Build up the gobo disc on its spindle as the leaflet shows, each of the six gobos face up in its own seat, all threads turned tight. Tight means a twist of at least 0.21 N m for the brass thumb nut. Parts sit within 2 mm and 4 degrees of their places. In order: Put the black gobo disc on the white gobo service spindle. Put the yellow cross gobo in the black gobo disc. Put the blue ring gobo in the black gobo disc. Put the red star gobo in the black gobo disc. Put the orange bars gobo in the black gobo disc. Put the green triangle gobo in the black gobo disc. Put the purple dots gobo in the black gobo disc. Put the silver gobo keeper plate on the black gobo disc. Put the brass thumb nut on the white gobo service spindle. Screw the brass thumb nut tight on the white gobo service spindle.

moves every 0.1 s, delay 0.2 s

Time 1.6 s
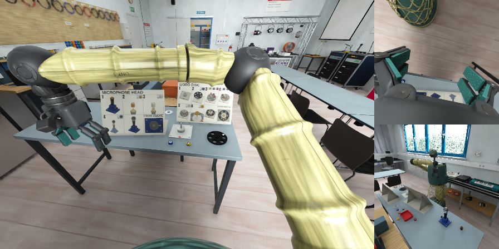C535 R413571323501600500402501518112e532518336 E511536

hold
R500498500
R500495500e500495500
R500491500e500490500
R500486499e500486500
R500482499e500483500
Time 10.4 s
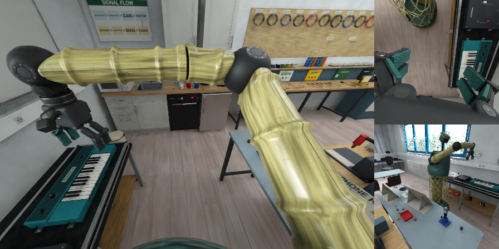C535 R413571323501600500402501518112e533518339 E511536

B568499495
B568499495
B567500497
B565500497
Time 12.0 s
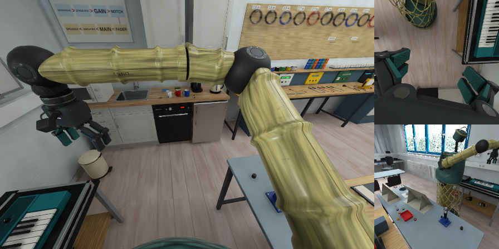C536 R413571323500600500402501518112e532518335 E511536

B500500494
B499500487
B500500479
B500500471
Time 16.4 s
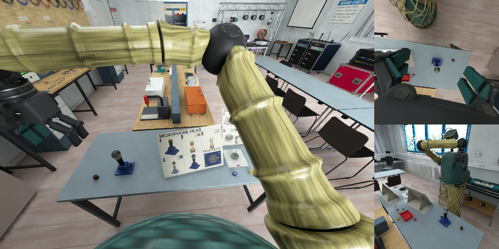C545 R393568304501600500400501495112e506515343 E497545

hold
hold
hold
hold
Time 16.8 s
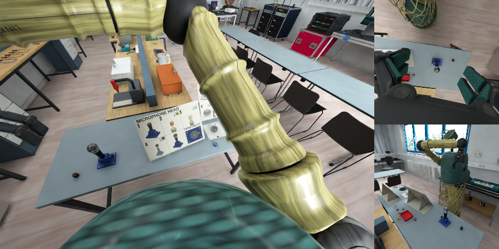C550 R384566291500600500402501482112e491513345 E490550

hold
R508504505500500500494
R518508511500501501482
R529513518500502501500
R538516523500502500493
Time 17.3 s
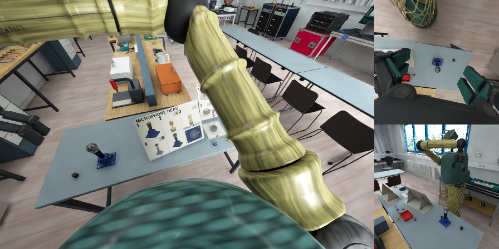C550 R389568294500600500401500483094e495514348 E490550

R543519526500502499500
R544520527500502499500
R543520527499502500500
R544520527500502500500
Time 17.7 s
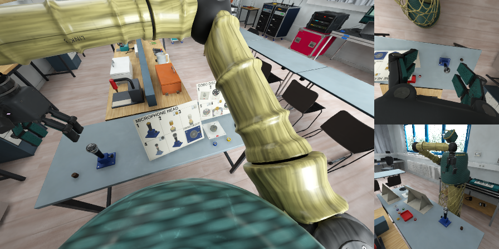C550 R407577305500600500401500486090e513518357 E490550

R545520527500503499500
R545520527500503499500
R544519528500502499500
R544519528500502499500
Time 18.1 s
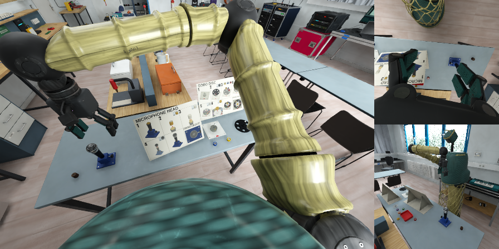C550 R424584316499600500401499490090e534524364 E490550

R545520528500503499500
R544520527e550520505
R543520526500502499500
R543520527500503499500
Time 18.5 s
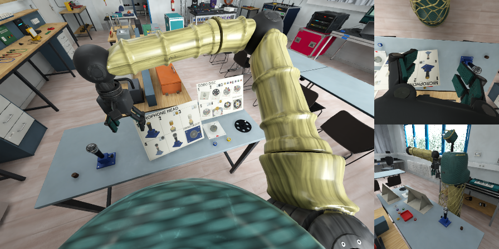C550 R445594329499600500400499493090e557531367 E490550

R544520527500503499500
R544520526
R544519526500502500500e551519491
R544520526501503500500e550521489
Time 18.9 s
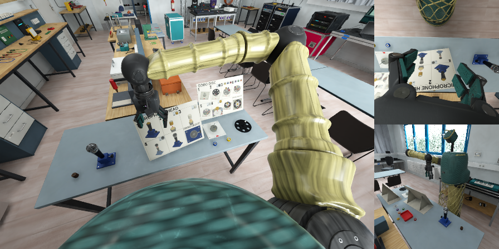C550 R462602340500600500400500496090e580539365 E490550

R545520525
R545520525500502499500
R546520524500503499500
R545520524500503499500e546517479
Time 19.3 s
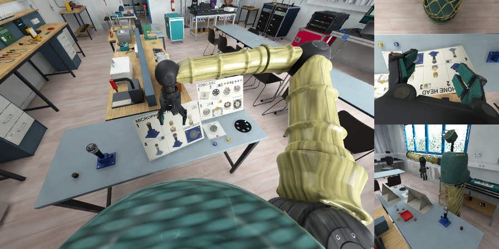C550 R482611351499600500400499500090e602547359 E490550

R545520523501502499500e544520478
R546520523501502499500
R546519523500503500500
R547520522500503500500
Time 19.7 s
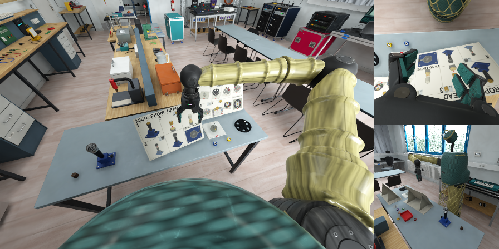C550 R502620361500600500400500503090e622555349 E490550

R547520522501502499500
R546520522501502499500e532516473
R546520522500503499500
R547520521500503499500
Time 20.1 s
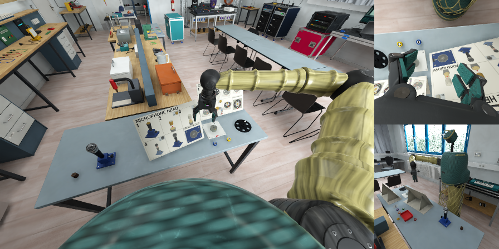C550 R522629371499600500400499507090e638561337 E490550

R547520521
R547519521501502500500
R547519521501503500500e522512473
R546519520
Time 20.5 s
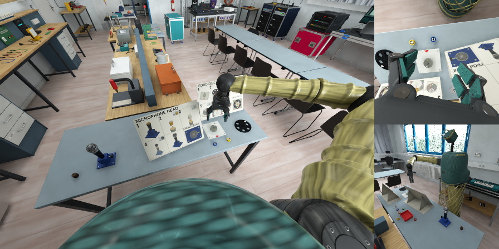C550 R543638381499600500401500510090e649566324 E490550

R546520521500502499500
R547520521501503499500
R546520520501503499500
R547519520
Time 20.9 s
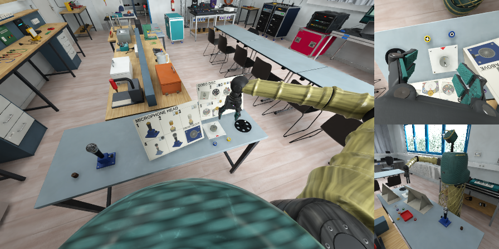C550 R564646390500600500401500514090e656569315 E490550

R546519521500502500500
R546520521500503500500e508508488
R547520521501503499500
R545519521501502499500
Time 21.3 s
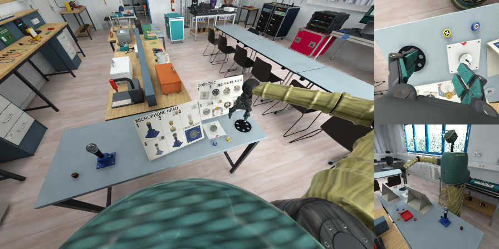C550 R585655399499600499402499517090e660572309 E490550

R543518520501502499500
R539516517501502499500
R530512512501502499500
R520507509
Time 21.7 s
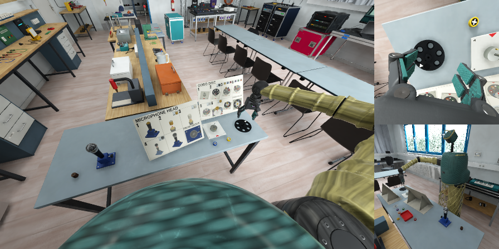C550 R603663407500600500402500520090e661573306 E490550

R507502505
R501500501
R499499499500500500500
R498498500
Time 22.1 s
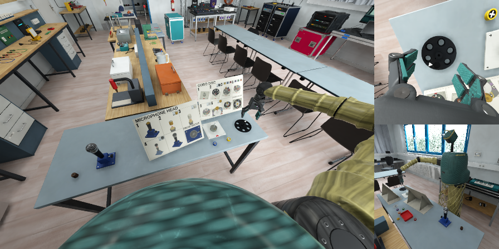C550 R609665410500600500402500521090e661574306 E490550

hold
hold
R499500499
hold
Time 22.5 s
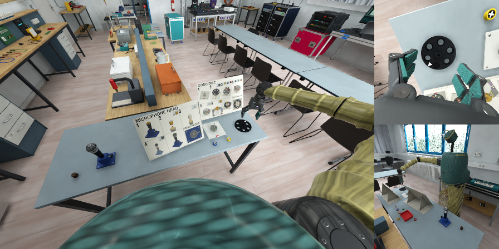C550 R609665410500600500402500521090e661573307 E490550

hold
R499499500
R499499500
hold
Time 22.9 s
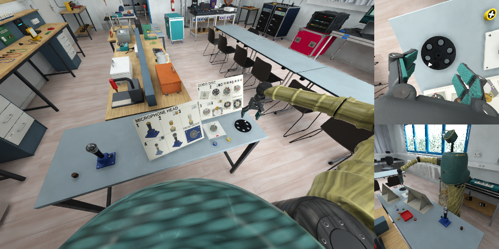C550 R609665410500600500402500521090e661574307 E490550

hold
R497508500500500500475
R496520501500500500460
R496532501500500500460e495510508
R497539501500500500472e494513509
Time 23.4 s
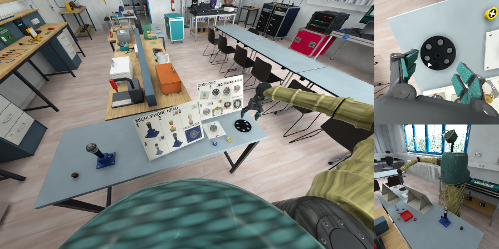C550 R608669410500600500402500521067e660574308 E490550

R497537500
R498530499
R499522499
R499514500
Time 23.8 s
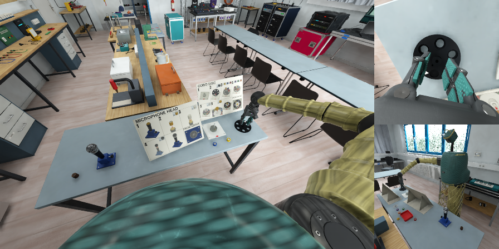C550 R607686410499600499402500521040e657580312 E490550

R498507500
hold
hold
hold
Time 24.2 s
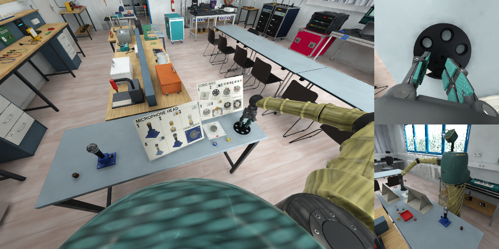C550 R607689411499600500402499522039e657581314 E490550

hold
R502495499
R502486499501501498520
R499474497501503499500
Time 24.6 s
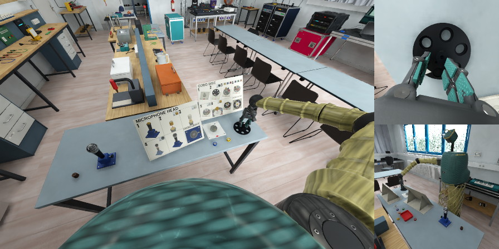C550 R607688410499600500402499522039e657580313 E490550

R494467494500504499540
R491463491500506500531
R490464490500507500514
R492472492499505500500
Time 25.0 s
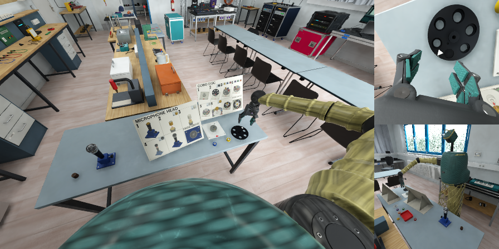C550 R605676408500600501404500528083e659577309 E490550

R495481494499503500500
R498492497
R500498499500501500500
hold
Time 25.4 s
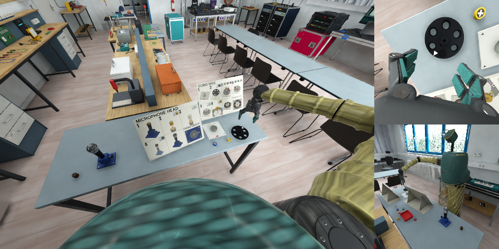C550 R604667406500600500406500533090e662574306 E490550

hold
hold
hold
hold
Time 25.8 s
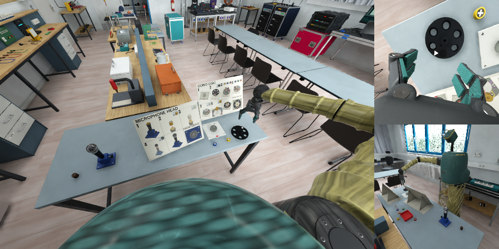C550 R603667406500600500406500533090e661574306 E490550

R497499496500503500500
R494500492500507500500
R491500486500511500500
R488499482500514500500
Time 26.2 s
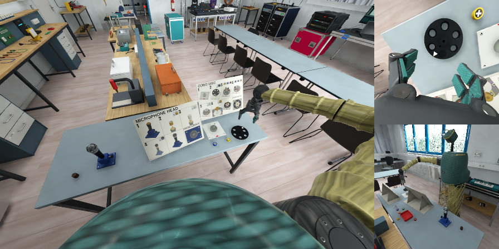C550 R602667404500600500408500538090e662574305 E490550

R487499481500515500500e504505491
R488500482500514500500e504505492
R491501486499510500500
R494500491499507500500
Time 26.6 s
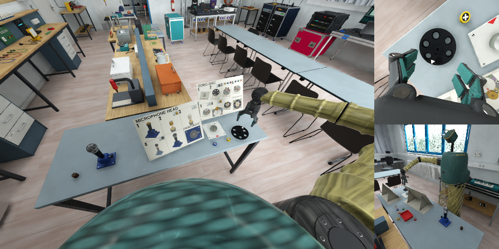C550 R598667396500600501418500557090e664575301 E490550

R497500495500504500500
hold
hold
R500499500
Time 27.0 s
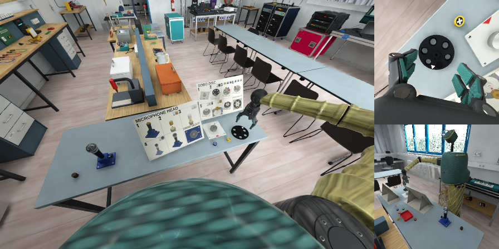C550 R596667394500600500422500562090e664575300 E490550

hold
hold
R498499500
hold
R499501500500500500475
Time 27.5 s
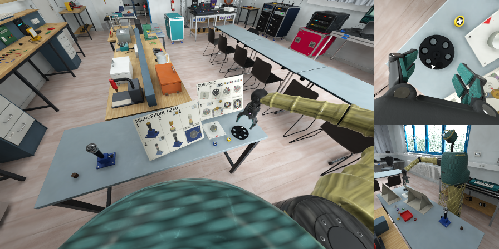C550 R596667394500600500422500562090e664575301 E490550

R500509500
R500519499500500500460
R500530499500500500462
R500536500500500500486
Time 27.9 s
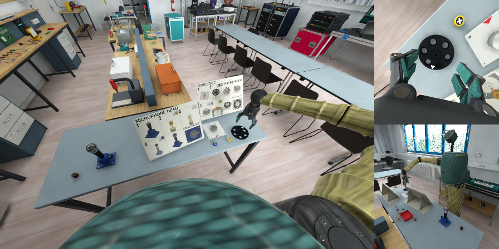C550 R596669394500600500422500562067e664576302 E490550

R500534500
R500529499
R499520499
R499514499
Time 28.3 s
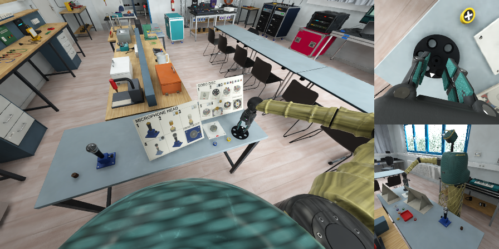C550 R596684394500600500422500562040e661578305 E490550

R499507500
hold
hold
hold
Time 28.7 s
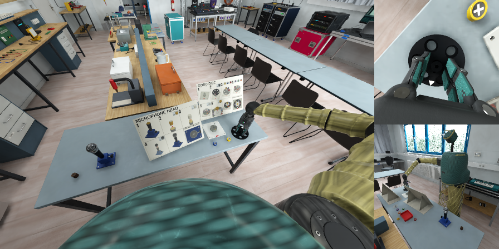C550 R596690394500600500422500562040e661579307 E490550

R500499500500500500460
hold
R499500500
hold
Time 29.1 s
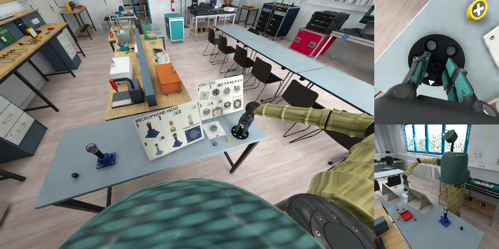C550 R596690394500600500422500562023e661579307 E490550

hold
hold
R499496499
R499490500500502500500
R499486500500507500500
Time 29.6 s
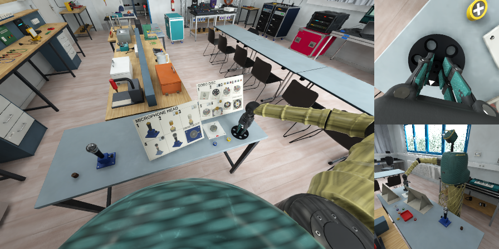C550 R596689394500600500422500562023e661579307 E490550

R498486500500513500500
R497487500500516500500
R496489501500518500500
R494491501500518500500
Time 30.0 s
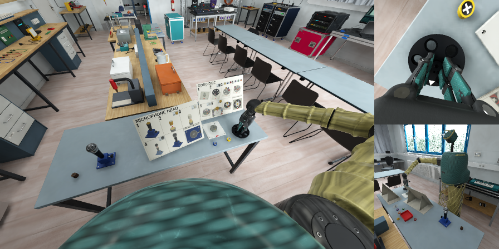C550 R596683394500600500436500577023e661578305 E490550

R493493502500518500500e498502503
R493493502500519500500e498503503
R493493502500519500500
R493493502500519500500
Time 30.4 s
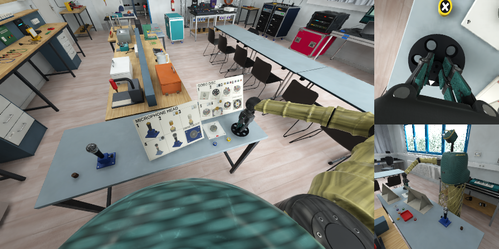C550 R593681395500600500457500590023e661578306 E490550

R494492502500519500500
R494492502500518500500
R493492502500518500500
R492492502500518500500
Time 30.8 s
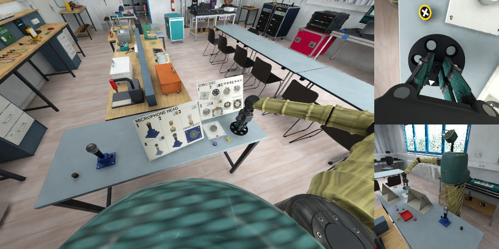C550 R591678396500600500484500599023e660578307 E490550

R493492502500519500500
R493492502500519500500
R493493502500518500500
R493493502500518500500
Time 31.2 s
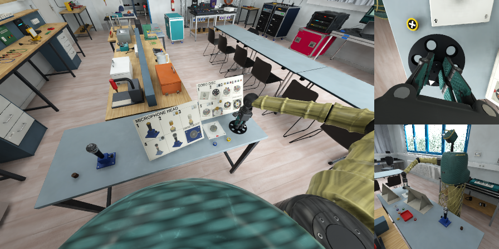C550 R588675397500600500516500599023e659577309 E490550

R493493502500518500500e498502503
R493492501501519500500
R494493501500519500500
R494492502500519500500
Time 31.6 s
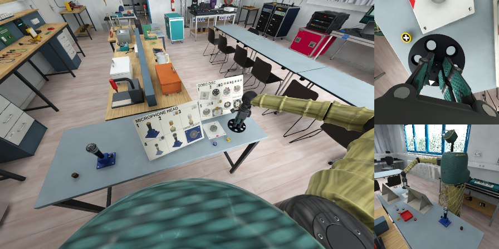C550 R585673398500600500539500592023e659577310 E490550

R493492502500519500500
R493492501500518500500
R493492502500518500500
R493492502500518500500
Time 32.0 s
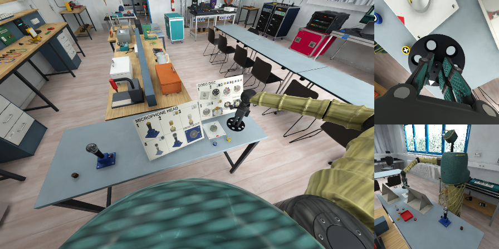C550 R583670399500600500564500577023e658576312 E490550

R493492502500519500500
R493492501500519500500
R493492502500518500500e498502503
R493492502500517500500
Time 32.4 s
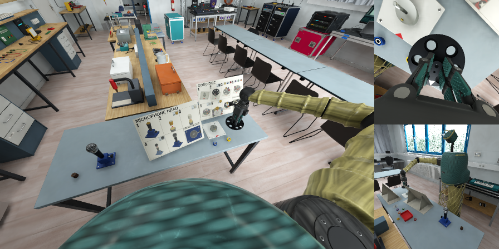C550 R580667400500600500583500556023e657575313 E490550

R494493502500517500500
R495494501500514500500
R496496500500510500500
R497497500500506500500
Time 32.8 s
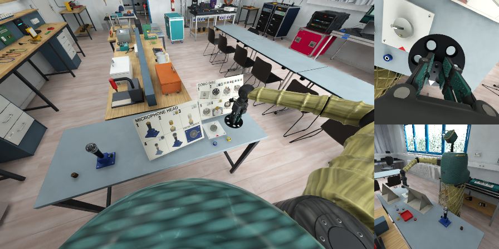C550 R578663401500600500594500534023e656574314 E490550

hold
hold
hold
hold
hold
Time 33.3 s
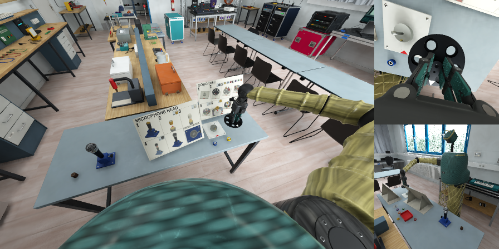C550 R577663401500600500596501529023e656574315 E490550

R491498500
R481498500
R470499499
R462499499e485503520
R459499499
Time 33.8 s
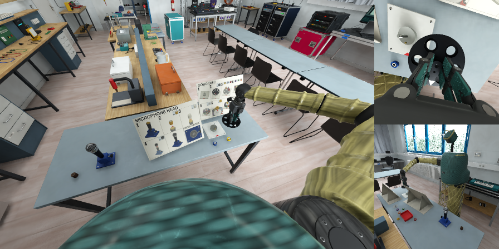C550 R570663401500600500596501529023e653574319 E490550

R461501499
R466502499
R471501499
R477502499
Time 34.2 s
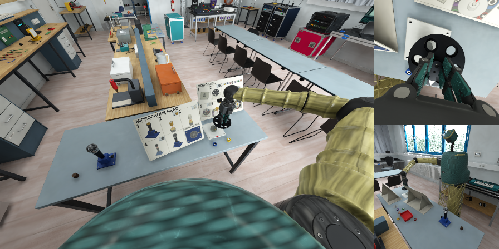C550 R553665401500600500596500529023e646577329 E490550

R482503500
R488505500
R493506499
R497504499
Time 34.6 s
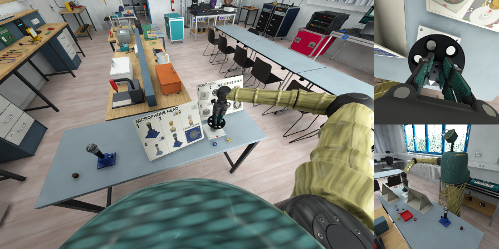C550 R546667401500600500596500529023e641577334 E490550

hold
hold
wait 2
R499501500
R500504500
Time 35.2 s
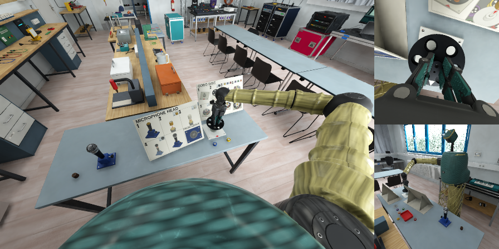C550 R545668401500600500596500529023e641578334 E490550

R500505500
R500504500
R500504500
R499504499
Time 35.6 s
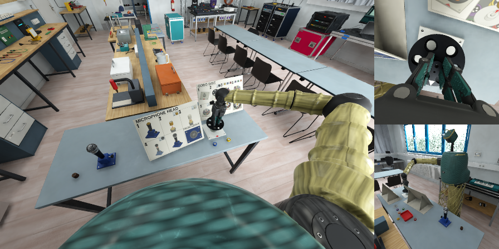C550 R546670401500600500596500529023e640578335 E490550

R499502499
hold
R500499500500501500500
hold
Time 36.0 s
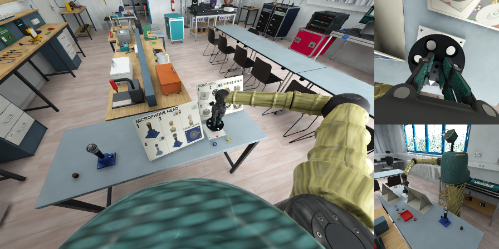C550 R546672401500600500596500529023e640579335 E490550

R499499500
hold
R499503499
R500507499
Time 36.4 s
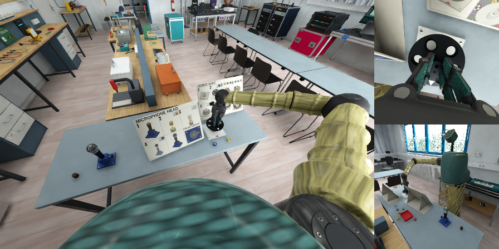C550 R546672401500600500596500528023e640579335 E490550

R499509500e500507500
R499509500
R499509499
R499509500
